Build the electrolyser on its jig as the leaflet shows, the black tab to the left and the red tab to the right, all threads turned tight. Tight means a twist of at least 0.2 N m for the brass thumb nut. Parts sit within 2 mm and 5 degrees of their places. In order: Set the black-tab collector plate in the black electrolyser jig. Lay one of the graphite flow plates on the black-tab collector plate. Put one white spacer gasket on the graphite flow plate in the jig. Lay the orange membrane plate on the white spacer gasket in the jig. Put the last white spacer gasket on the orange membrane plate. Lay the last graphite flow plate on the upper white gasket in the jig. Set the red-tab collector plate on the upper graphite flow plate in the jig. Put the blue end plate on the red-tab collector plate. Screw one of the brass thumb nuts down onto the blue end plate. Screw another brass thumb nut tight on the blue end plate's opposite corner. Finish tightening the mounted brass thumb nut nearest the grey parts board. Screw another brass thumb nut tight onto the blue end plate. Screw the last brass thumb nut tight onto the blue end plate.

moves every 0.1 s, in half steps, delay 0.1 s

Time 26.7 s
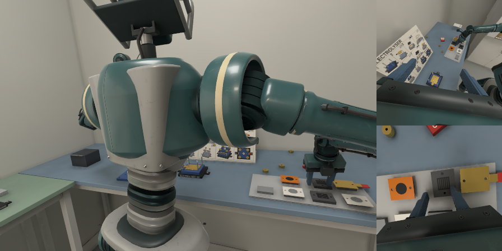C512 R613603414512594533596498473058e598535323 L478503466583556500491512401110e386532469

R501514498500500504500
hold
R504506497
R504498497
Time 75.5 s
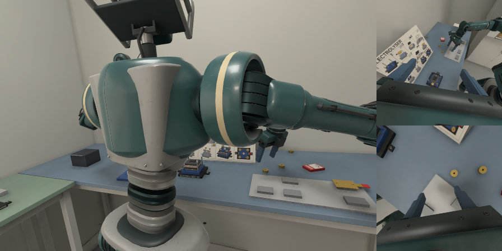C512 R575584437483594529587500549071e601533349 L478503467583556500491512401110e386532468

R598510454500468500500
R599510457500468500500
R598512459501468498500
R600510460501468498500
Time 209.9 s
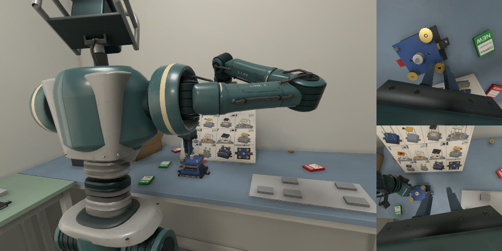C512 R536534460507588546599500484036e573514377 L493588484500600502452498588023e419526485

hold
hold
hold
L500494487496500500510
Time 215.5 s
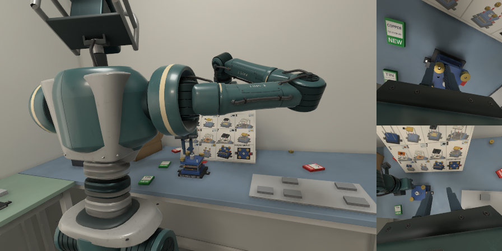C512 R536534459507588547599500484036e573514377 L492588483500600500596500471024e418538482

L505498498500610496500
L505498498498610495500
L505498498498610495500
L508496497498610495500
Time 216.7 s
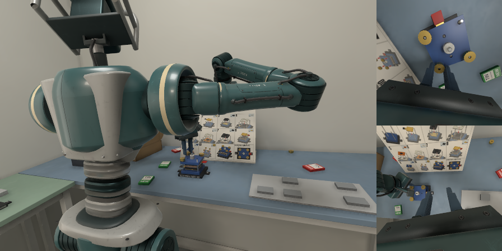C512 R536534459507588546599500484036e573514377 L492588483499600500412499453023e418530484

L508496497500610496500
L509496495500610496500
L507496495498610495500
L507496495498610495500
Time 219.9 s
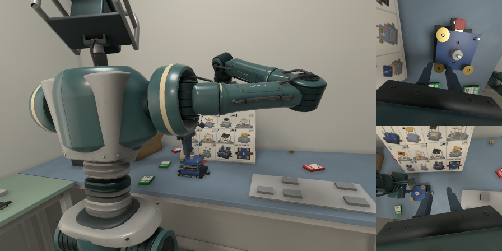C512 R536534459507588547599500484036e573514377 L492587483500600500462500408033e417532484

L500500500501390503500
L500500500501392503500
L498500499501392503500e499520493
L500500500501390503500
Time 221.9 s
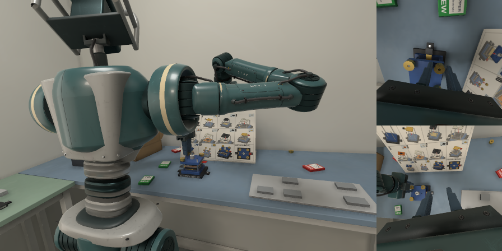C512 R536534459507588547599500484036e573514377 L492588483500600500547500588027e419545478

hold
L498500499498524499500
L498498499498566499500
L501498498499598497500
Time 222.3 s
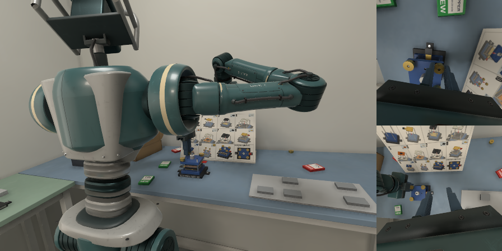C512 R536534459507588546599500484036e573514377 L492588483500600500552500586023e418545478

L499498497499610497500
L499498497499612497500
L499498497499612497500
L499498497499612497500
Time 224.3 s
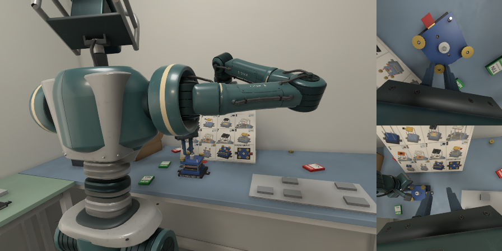C512 R536534459507588547599500484036e573514377 L492588483500600500404500471023e418529485

L501496503499610497500
L501496503500610496500
L501496503500610496500
L502494501500610496500
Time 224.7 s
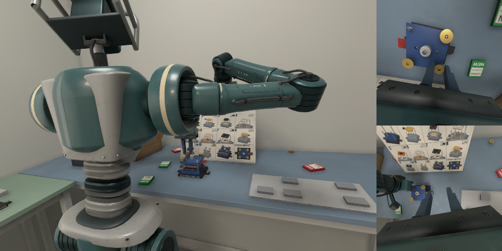C512 R536534459507588547599500484036e573514377 L492588483499600500412499547023e418527485

L504494502500610496500
L504494502500586496500
L504494500499546497500
hold
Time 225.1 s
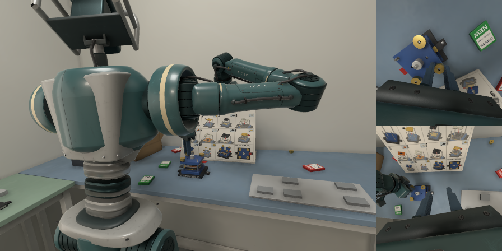C512 R536534459507588546599500484036e573514377 L492588483499600500465500594023e418525485

hold
hold
L504494500501498498510
hold
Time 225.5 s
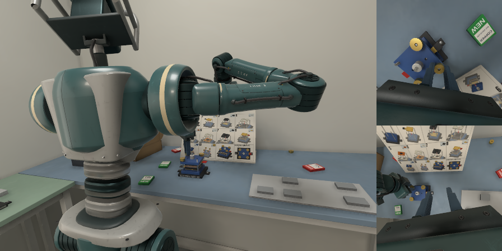C512 R536534459507588546599500484036e573514377 L492588483499600500472500596023e418525485

hold
hold
L498502499498492499500
L496502500500478500500
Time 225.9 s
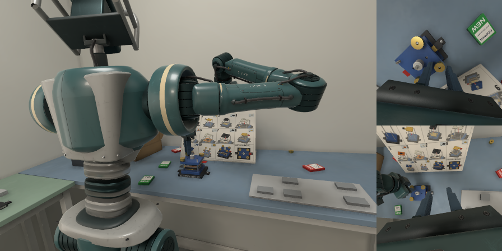C512 R536534459507588547599500484036e573514377 L492587483500600500471500596033e418525485

L496500500500458500500
L497500501499442502500
L499500502499424502500
L500500500501406503500e499512497
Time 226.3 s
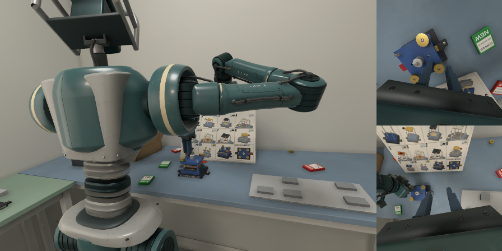C512 R536534459507588547599500484036e573514377 L492587483500600500447500585033e417525486

L500500500501396503500
L498502499499392502500
L500502500501390503500
L500500500501390503500
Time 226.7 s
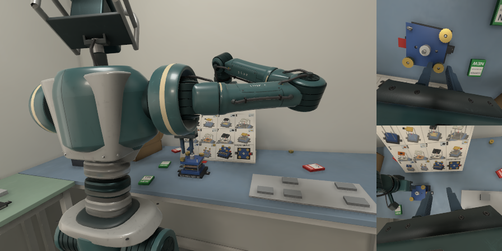C512 R536534459507588547599500484036e573514377 L492588483500600500404500530033e417528485

L500498500501390503500
L500500500499390502500
L500502500499390502500
L499500502501390503500e497516496
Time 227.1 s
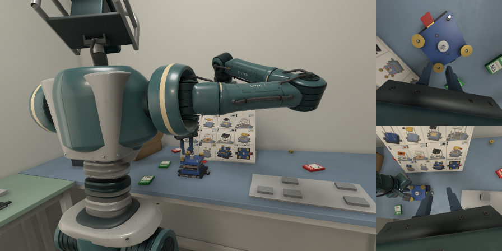C512 R536534459507588547599500484036e573514377 L492587483500600500412500453033e417529485

L499500502501390503500
L498500499501390503500
L500500500501390503500
L500500500501390503500
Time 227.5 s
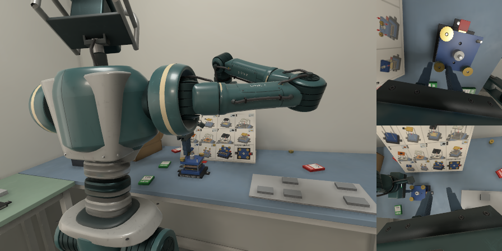C512 R536534459507588547599500484036e573514377 L492588483500600500471500404033e417532484

L500502500501390503500
L500500500501390503500
L500500500501390503500
L500500500501390503500e499520493
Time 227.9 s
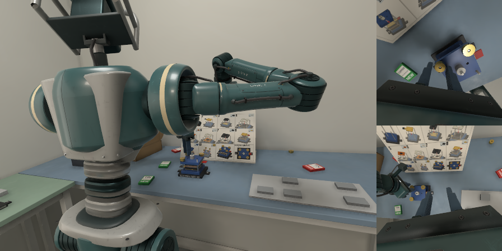C512 R536534459507588547599500484036e573514377 L492588483500600500547500412033e417534483

L498500499501392503500
L500500500501392503500
L500500500501390503500
L500502500501390503500
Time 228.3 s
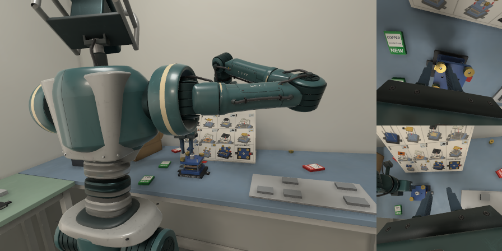C512 R536534459507588546599500484036e573514377 L492587483500600500595500470033e417538482

L498502499501390503500
L498500499501390503500e502526487
L500500500501390503500
L500502500501390503500
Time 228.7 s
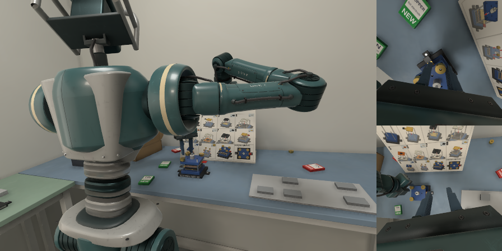C512 R536534459507588547599500484036e573514377 L492587483500600500588500547033e417542480

L500502500501414503500
L500500500500456500500
hold
hold
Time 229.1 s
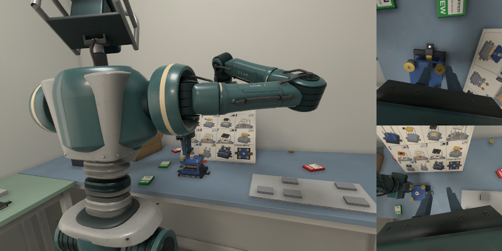C512 R536534459507588547599500484036e573514377 L492588483500600500548500588033e418545478

hold
L500500500500500500482
hold
hold
L499500497
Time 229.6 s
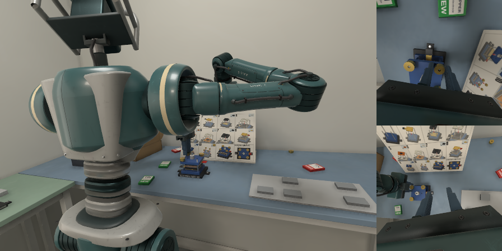C512 R536534459507588547599500484036e573514377 L492588483500600501547499588025e418545478

hold
hold
L499500497499524502500
L499500497498566499500
L499498497498598499500
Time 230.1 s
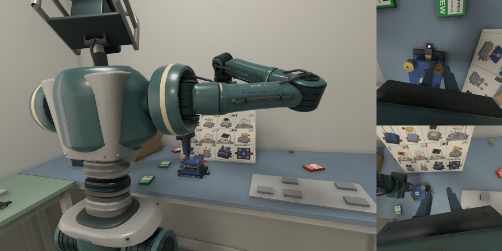C512 R536534459507588546599500484036e573514377 L492588484500600501552499586023e418545479

L498498495499610497500
L498498495499612497500
L496498494499612497500
L496498494498612499500
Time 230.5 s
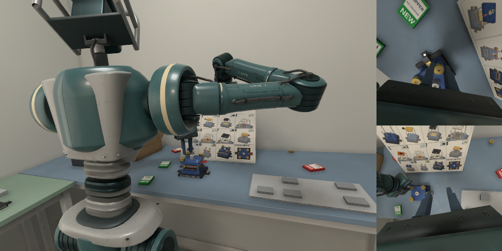C512 R536535460507588546599500484036e573514377 L492588484500600501595499530023e417541481

L495498493498614499500
L495498493498614499500
L493498492498612499500
L492496494497612501500
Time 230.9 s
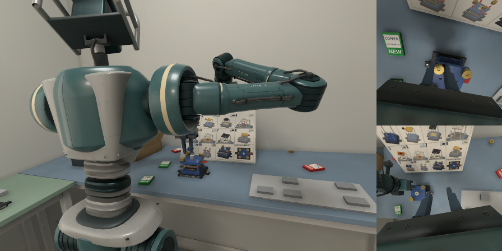C512 R537535459507588546599500484036e573514377 L493588484501600501588499453023e417537483

L489496495497612501500
L489496495499612502500
L488496497500612500500
L488496497499612502500
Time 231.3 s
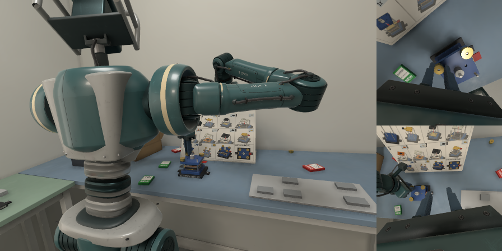C512 R537535459507588546599501484036e573514377 L493588483502600501530500404023e417534484

L489496499499612502500
L488496501499612502500
L490496502500612500500
L490496502502610501500
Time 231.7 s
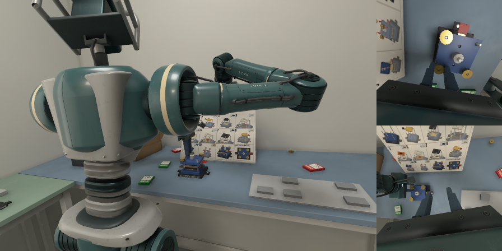C512 R537534459507588547599500484036e573514377 L493588483501600500453500412023e417531484

L491496505502610501500
L491496505503612499500e496494503
L493496505501612498500
L495496506501610498500
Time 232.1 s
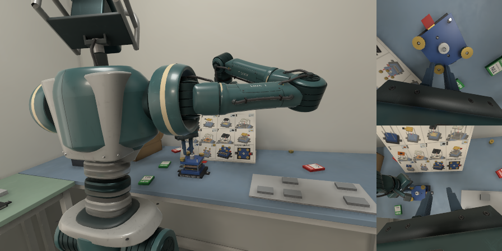C512 R536534459507588547599500484036e573514377 L492588482501600499404500471023e417529485

L495496506501610498500
L497496505501610498500
L497496505502612496500
L500496504502612496500
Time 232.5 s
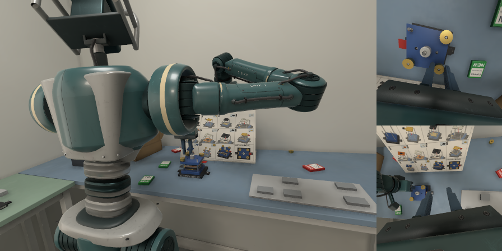C512 R536534459507588547599500484036e573514377 L492588482500600499412500547023e417527485

L500496504502612496500
L501496503502586496500
L501496503501544498500
hold
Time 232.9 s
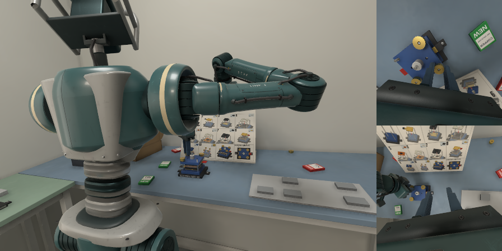C512 R536534459507588546599500484036e573514377 L491588483499600500466500594023e417525486

L502496501500502500500
hold
hold
L502496501501500498510
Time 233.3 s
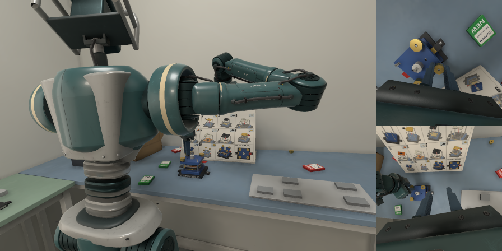C512 R536534459507588546599500484036e573514377 L491588483499600500472500596023e417525486

hold
L502496501
hold
L500500500499492502500
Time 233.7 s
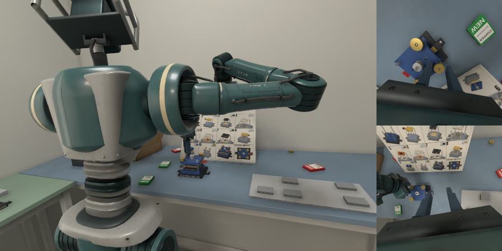C512 R536534459507588547599500484036e573514377 L492587483500600500472500596033e417525486

L498500499499476502500
L496500498500458500500
L498502499500442500500
L500502500499424502500
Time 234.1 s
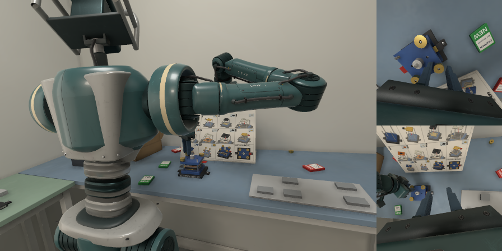C512 R536534459507588547599500484036e573514377 L491587483500600500452500588033e417525486

L500500500499408502500
L500500500501396503500
L498500499501390503500
L500500500501390503500e499514497
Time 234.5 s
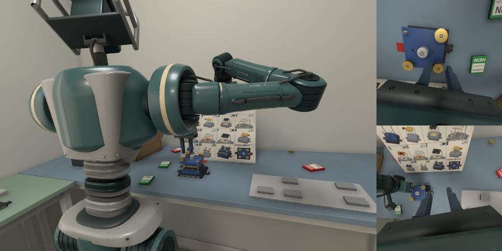C512 R536534459507588547599500484036e573514377 L491588483500600500408500539033e417526486

L500500500499390502500
L500500500499390502500
L498500499501390503500
L498500499501390503500
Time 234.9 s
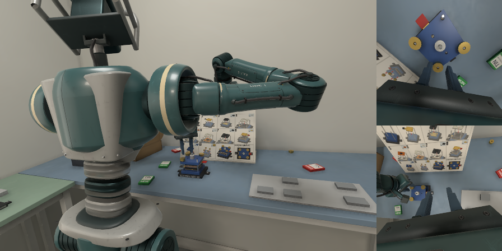C512 R536534459507588547599500484036e573514377 L491587483500600499407500462033e417529485

L500500500501390503500
L499500502501390503500
L500500500501390503500e498518495
L500502500501390503500
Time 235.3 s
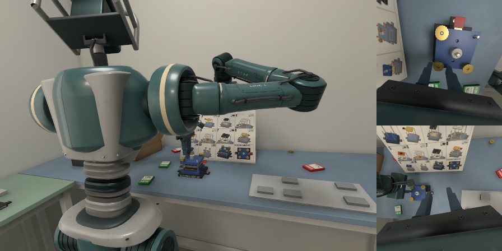C512 R536534459507588547599500484036e573514377 L491587483500600500461500408033e417530485

L500502500499390502500
L499500502501390503500
L499500502501390503500
L500500500501392503500
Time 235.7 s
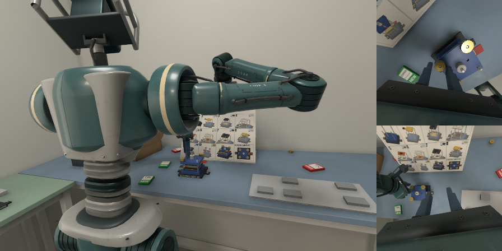C512 R536534459507588547599500484036e573514377 L491587483500600500538500407033e416534484

L500500500501392503500
L498500499501390503500
L500500500501390503500
L500500500501390503500e500522491
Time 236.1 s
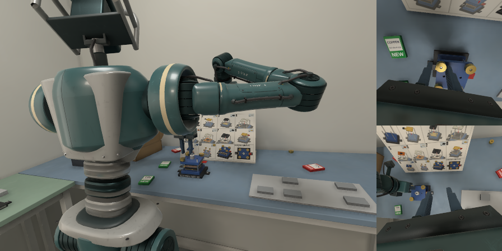C512 R536534459507588547599500484036e573514377 L491587483500600500592500461033e416537483

L500502500501390503500
L497502501501414503500
L497502501499456502500
L497500501500486500500
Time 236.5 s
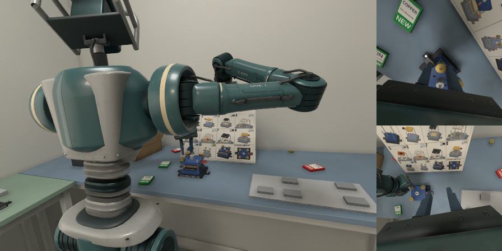C512 R536534459507588547599500484036e573514377 L492587483500600500597500526034e417541481

hold
hold
hold
L497500501499502502466
hold
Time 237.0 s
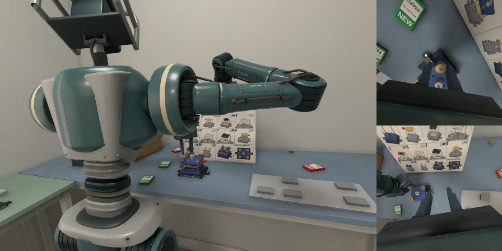C512 R536534459507588547599500484036e573514377 L492587483501600500596499529033e417541481

hold
hold
L492500498501522503500
L492500498502562501500
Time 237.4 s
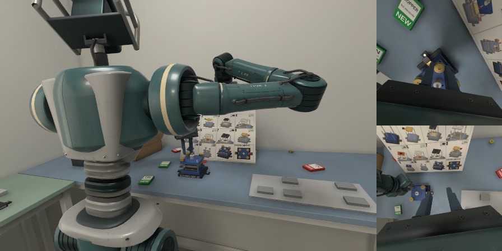C512 R537534459507588546599500484036e573514377 L493587483501600500596499528025e417541481

L492500498500592500500
L492500498498604499500
L492500498498604499500
L492498498500604500500
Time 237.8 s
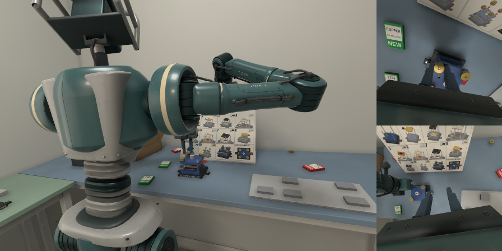C512 R536534459507588546599500484036e573514377 L492588483501600500594499467025e417538482

L492498498500604500500
L492498498498604499500
L492498498498604499500
L492498498500606500500
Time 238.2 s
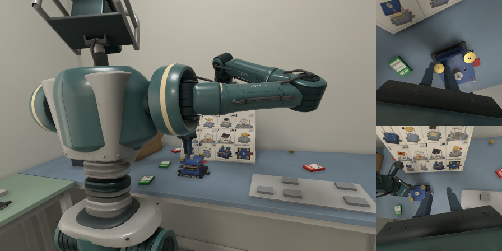C512 R537534459507588546599500484036e573514377 L492588483501600500549500413025e417535483

L492498498500606500500
L492498498500604500500
L492498498499582502500
L492498498499544502500
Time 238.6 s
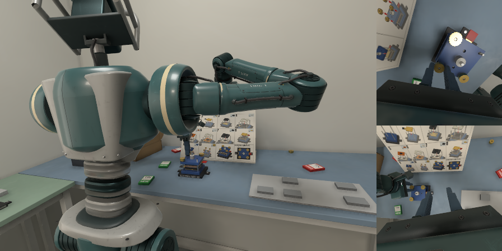C512 R536534459507588546599500484036e573514377 L492588483502600500479501402025e416532484

hold
hold
L492498498499538502500
L492498498499572502500
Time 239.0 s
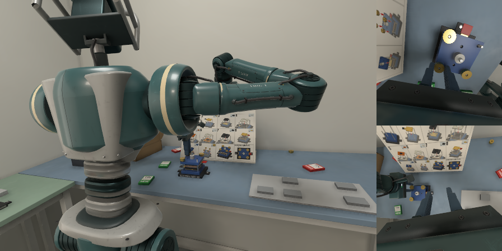C512 R536534459507588546599500484036e573514377 L492588483501600500467501405025e416531485

L492498498500588500500
L495498497500584500500
L498498495500556500500
hold
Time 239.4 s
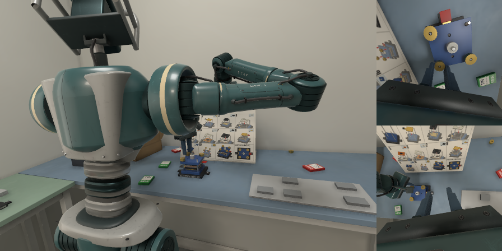C512 R536534460507588546599500484036e573514377 L491588484501600501423501437024e416529485

L497498492497510501500
hold
hold
L497498492497550501500
L498498490498596499500
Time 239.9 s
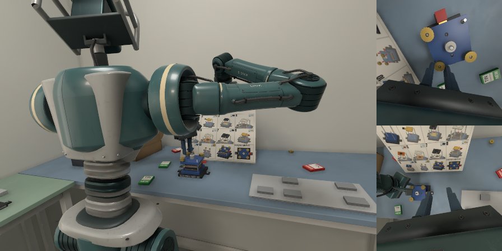C512 R536534459507588546599500484036e573514377 L492588484501600501420501440024e416529485

L498498490498618499500
L495498493497610501500
L493498496499572502500
hold
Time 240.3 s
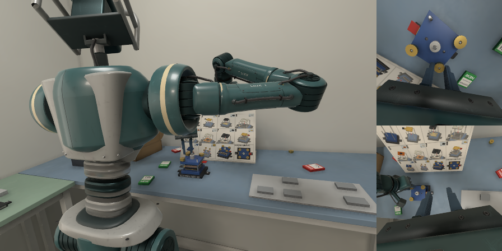C512 R536534459507588546599500484036e573514377 L492588483501600500400501505024e417527485

L494498499499510502500
hold
hold
L494498499499504502512
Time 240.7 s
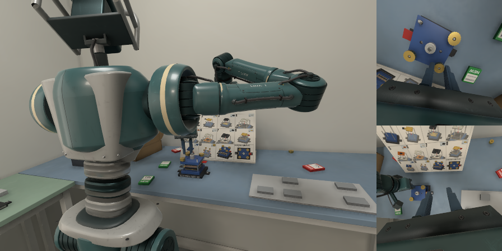C512 R536534459507588546599500484036e573514377 L492588483501600500401501517024e417527485

hold
L497500501500504500500
hold
L500498500
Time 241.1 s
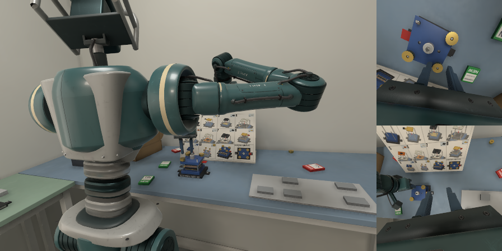C512 R536534459507588547599500484036e573514377 L491587483500600499402500518036e417527486

L500482500
L498464499e496492503
L492448503501492498500e485484508
L484440506501482494500
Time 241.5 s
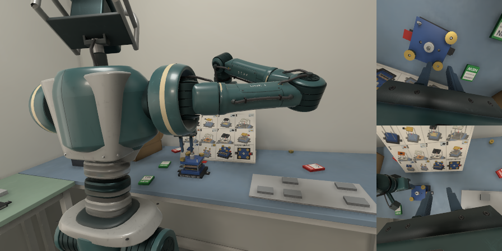C512 R536534459507588547599500484036e573514377 L491584483500600500402500518036e416526486

L476448508499472488500
L469466509500468487500
L466480510500464487500
L466482510500464487500
